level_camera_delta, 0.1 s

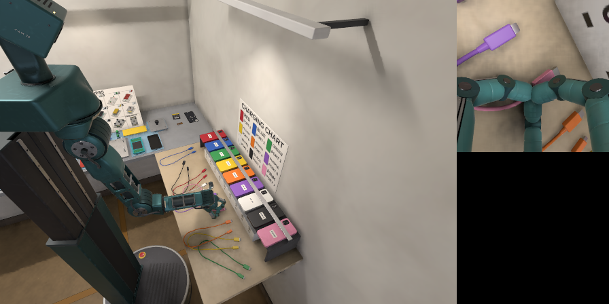R -15 1009 672, 45 88 18, 72 -24 -65, 0, tips 0 -9 137, 5 3 135, -8 5 137. Base. Camera 1016, 2 67 75, 100 -3 0

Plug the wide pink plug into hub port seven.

R499503500500501499500t500513490i487493489m516491486 B500500500
